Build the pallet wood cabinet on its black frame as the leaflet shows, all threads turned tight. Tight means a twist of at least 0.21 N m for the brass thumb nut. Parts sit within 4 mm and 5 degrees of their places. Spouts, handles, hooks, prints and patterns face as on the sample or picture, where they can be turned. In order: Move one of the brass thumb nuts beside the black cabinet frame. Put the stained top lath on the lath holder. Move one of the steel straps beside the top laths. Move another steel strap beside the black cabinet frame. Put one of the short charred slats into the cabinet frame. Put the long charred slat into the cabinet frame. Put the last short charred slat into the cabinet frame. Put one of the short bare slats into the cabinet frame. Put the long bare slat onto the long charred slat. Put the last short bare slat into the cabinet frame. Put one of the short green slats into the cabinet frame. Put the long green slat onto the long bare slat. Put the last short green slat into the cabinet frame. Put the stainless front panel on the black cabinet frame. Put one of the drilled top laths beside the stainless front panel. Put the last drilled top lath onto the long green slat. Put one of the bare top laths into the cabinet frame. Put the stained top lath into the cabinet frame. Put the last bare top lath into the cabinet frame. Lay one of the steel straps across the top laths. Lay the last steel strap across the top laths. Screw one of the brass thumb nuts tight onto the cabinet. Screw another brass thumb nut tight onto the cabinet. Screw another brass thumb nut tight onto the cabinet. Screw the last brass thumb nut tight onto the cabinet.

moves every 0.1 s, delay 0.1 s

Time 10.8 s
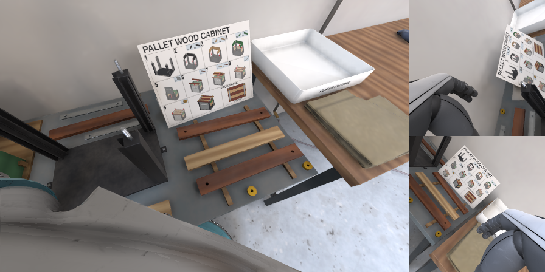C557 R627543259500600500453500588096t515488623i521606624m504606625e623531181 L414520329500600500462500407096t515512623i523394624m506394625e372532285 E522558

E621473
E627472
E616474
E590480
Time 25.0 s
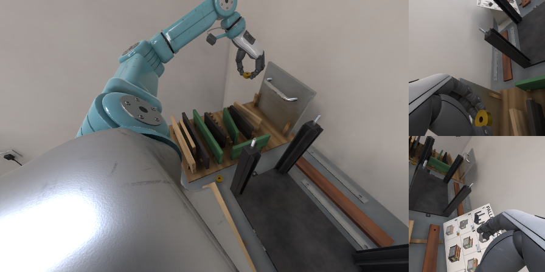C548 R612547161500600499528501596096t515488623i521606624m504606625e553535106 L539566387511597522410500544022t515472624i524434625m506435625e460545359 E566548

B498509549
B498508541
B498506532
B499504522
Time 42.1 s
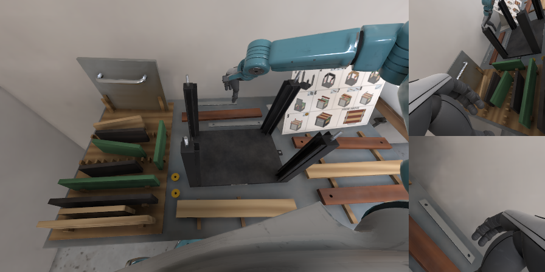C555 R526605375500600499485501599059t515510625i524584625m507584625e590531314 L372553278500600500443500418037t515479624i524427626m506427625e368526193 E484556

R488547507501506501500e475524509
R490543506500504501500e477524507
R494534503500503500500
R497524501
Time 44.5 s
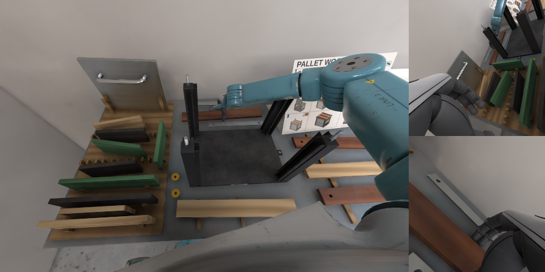C555 R521636378500600500493500600059t515510625i524584625m507584625e575551318 L372554278500600500443500418037t515479624i524427626m506427625e368526193 E484556

Rt500505500i500495500m500495500
Rt500504500i500495500m500495500
Rt500504500i500495500m500495500
Rt500499500i499500500m499500500
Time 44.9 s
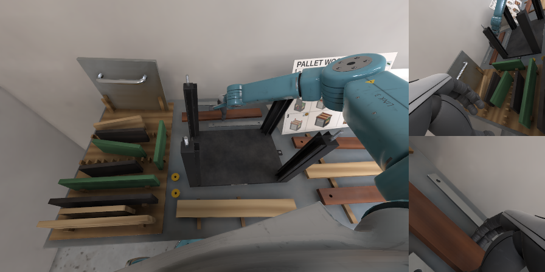C555 R521636378500600500493500600050t515513625i524578625m507578625e575551318 L372554278500600500443500418037t515479624i524427626m506427625e368526193 E484556

Rt500506500i500498500m500499500
Rt501513498i500496499m500496499
R500499500t501517497i500493499m500493498
R500492500
R500482500t500516498i499490499m500491498
R500468500e507479501
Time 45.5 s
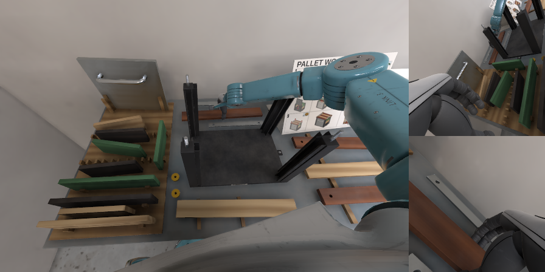C555 R521634378500600500493500600047t516516624i524578625m506578625e576550318 L372554278500600500443500418037t515479624i524427626m506427625e368526193 E484556

R501456500e511472500
R502448499t501517497i499492499e513470499
R503447498e514471497
R504446497e514472495
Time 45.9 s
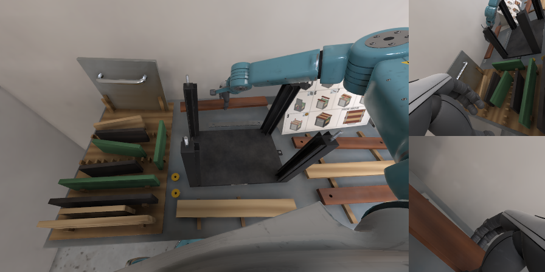C555 R522615377500600500493500600047t515515624i524577625m507577625e581540318 L372554278500600500443500418037t515479624i524427626m506427625e368525193 E484556

R506445495e515474493
R508445494e516474491
R510447493e515475490
R513448491e517478488
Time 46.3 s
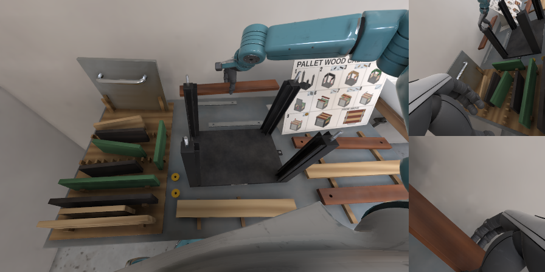C555 R524591375500600500493500600047t515515624i524577625m507577625e587528315 L372554278500600500443500418037t515479624i524427626m506427625e368526193 E484556

R516449488e519479486
R520452485
R525455483
R531460481
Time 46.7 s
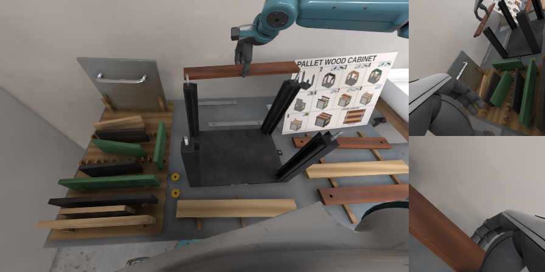C555 R532570369500600500493500600047t515515624i524577625m507577625e596519308 L372554278500600500443500418037t515479624i524427626m506427625e368526193 E484556

R536465479
R541473478t502516498
R545480478500501499500
R548488478
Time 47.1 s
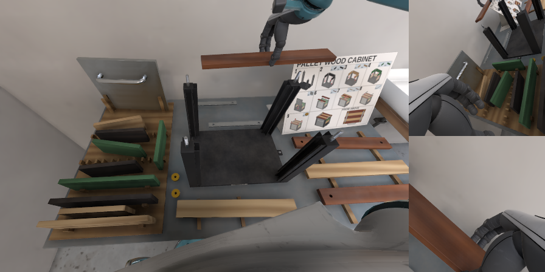C555 R548556360500600500493500600047t515515624i524577625m507577625e609518297 L372554278500600500443500418037t515479624i524427626m506427625e368526193 E484556

R549493478
R549498477
R549501477
R549504477
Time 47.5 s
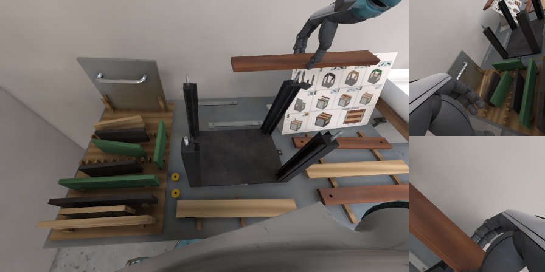C555 R569554350500600501494499600047t516515624i524577625m507577625e622527282 L372553278500600500443500418037t515479624i524427626m506427625e368526193 E484556

R549506476
R548510475
R547512475e507534462
R546514475
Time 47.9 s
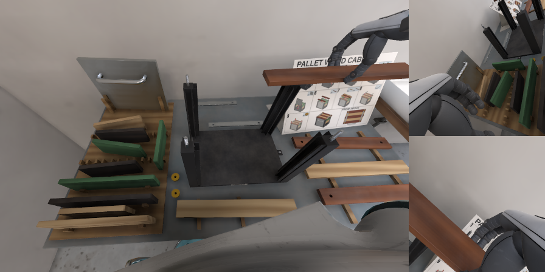C555 R590558339500600500494500600047t516515624i524577625m507577625e630540264 L372553278500600500443500418037t515479624i524427626m506427625e368526193 E484556

R545515475
R545515473499501500500
R545512473e495526468
R545510472e493523472
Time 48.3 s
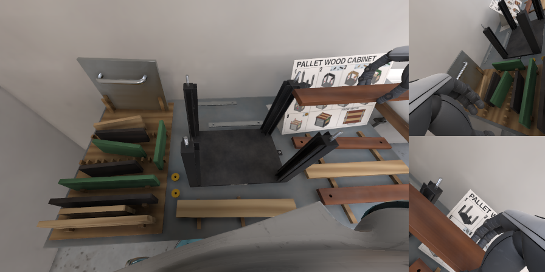C555 R610564327500600500494500600047t516515624i524577625m507577625e630554247 L372554278500600500443500418037t515479624i524427626m506427625e368526193 E484556

R545508472e493518475
R542508474e493514478
R537511476499501499500e493512481
R532521479e492512480
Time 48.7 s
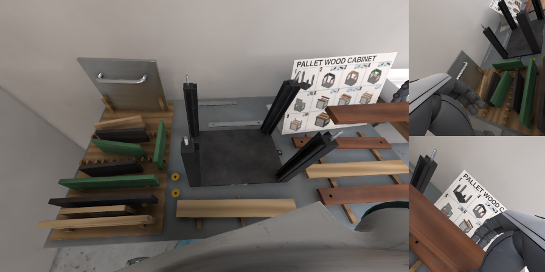C555 R628568315500600500495500600047t516515624i524577625m507577625e627563236 L372554278500600500443500418037t515479624i524427626m506427625e368526193 E484556

R528532482500501500500e489516479
R522541486e487518480
R517548489e485520482
R512552492e484520485
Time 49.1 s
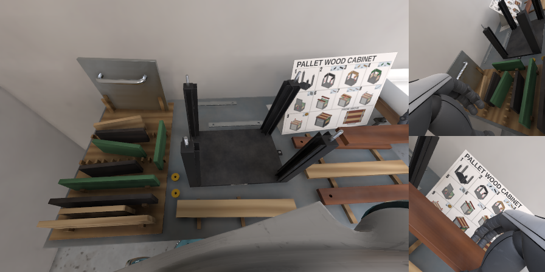C555 R639583308499600500496500600047t516515624i524577625m507577625e622569228 L372554278500600500443500418037t515479624i524427626m506427625e368526193 E484556

R508552495
R506553496e491505484
R504553497e497494482
R502551498e501487484
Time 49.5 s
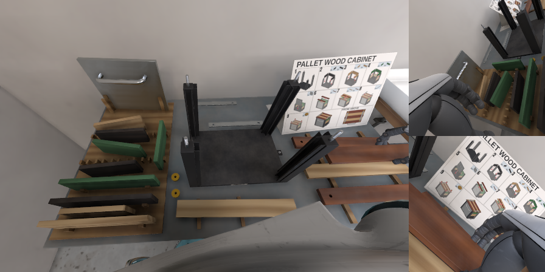C555 R643607306499600500496500600047t516515624i524577625m507577625e616575221 L372554278500600500443500418037t515479624i524427626m506427625e368525193 E484556

R501547498e504486491
R501537499e505488496
R500526500e505491500
R500513500e504492500
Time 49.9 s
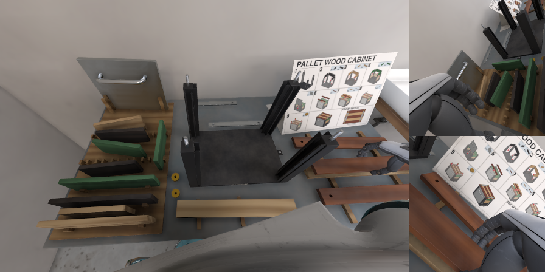C555 R643625305500600500496500600047t516515624i524577625m507577625e617570217 L372554278500600500443500418037t515479624i524427626m506427625e368526193 E484556

R500504499e504492500
R500500500
hold
hold
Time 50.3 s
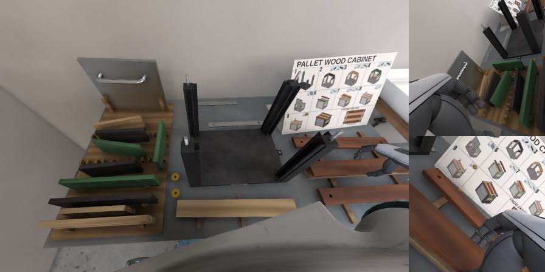C555 R643628305500600500496500600047t516515624i524577625m507577625e619567217 L372554278500600500443500418037t515479624i524427626m506427625e368526193 E484556

hold
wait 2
R500503501499500500500
R500506501498499501500e505494505
R501506501e506492505
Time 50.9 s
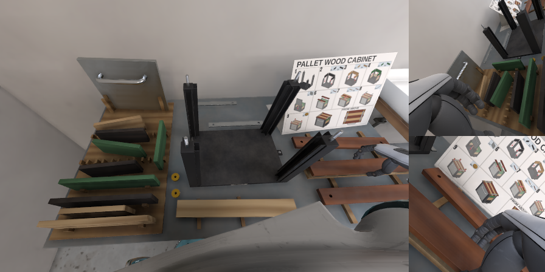C555 R643628305500600499496501600047t516515624i524577625m507577625e619567217 L372554278500600500443500418037t515479624i524427626m506427625e368526193 E484556

R501504500e504493502
hold
R500500500
hold
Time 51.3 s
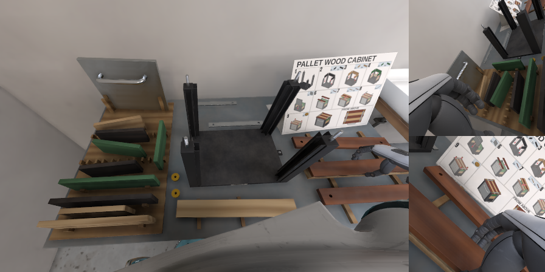C555 R644630305499600498495501600047t516515624i524577625m507577625e621565219 L372554278500600500443500418037t515479624i524427626m506427625e368526193 E484556

hold
R499500500t500509499i500496499m500496499
Rt500500499i500499500m500499500
Rt500499500i500501500m500501500
R499498499t500499500i500502500m500502500
R499495499t500499500i500503500m500503500
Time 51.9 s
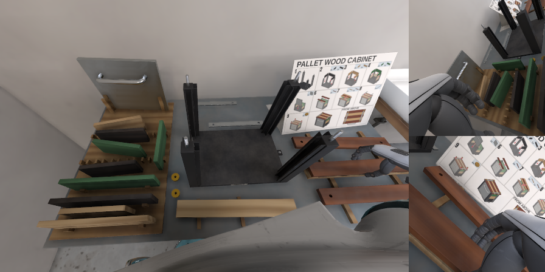C555 R643630305499600499495501600050t515513624i524578625m507577625e621565218 L372554278500600500443500418037t515479624i524427626m506427625e368526193 E484556

R500492500t500498500i500503500m500503500
R500487500t500496500i500505500m500505500
R500484500t500497500
R500486500
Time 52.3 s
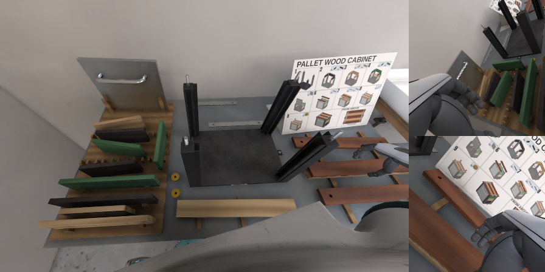C555 R643626305499600498495502600056t515511624i524582625m507582625e621563218 L372554278500600500443500418037t515479624i524427626m506427625e368526193 E484556

R500491500
hold
hold
R500499500
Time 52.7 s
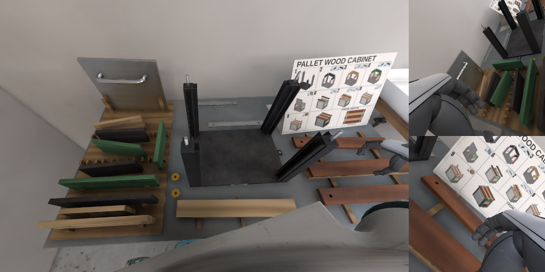C555 R643622305499600498495502600060t515509624i524584625m507584625e622561217 L372554278500600500443500418037t515479624i524427626m506427625e368526193 E484556

hold
R500500500
Rt500498501i499504501m499495499
Rt500491501i497511501m498482490
